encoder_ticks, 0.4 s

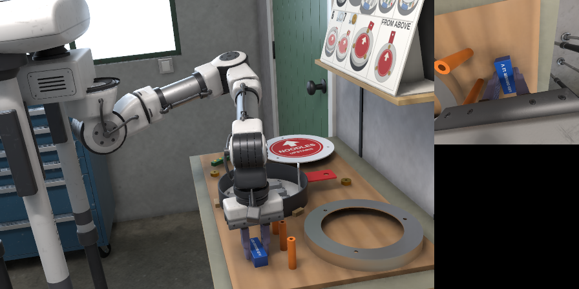R joints -23 102 98 125 -96 -77 -15, 548 -246 29, 0 0 -100, -100 -8 0, 27. Torso joints 649. Base. Camera 426 -1020 564, 8 93 -35, 99 -12 -10
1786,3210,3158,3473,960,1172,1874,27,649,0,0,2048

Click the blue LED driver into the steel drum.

1756,3238,3096,3481,904,1139,1894,0,649,0,0,2048
